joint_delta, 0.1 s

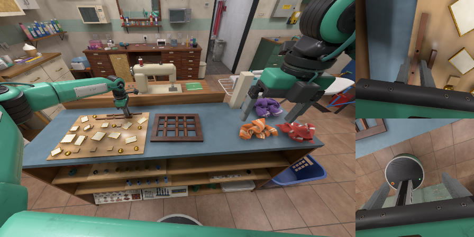R joints 120 54 -83 126 -56 104 -103, 385 -218 315, 0 0 -100, 0 -100 0, 110. L joints 98 45 -113 74 -79 75 -54, 698 370 25, 0 -1 -100, -99 -16 0, 21. Torso joints 595. Base. Camera 138 6 530, 72 5 -69, 6 -100 0

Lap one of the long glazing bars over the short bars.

L500500500499501500499479 B500500500
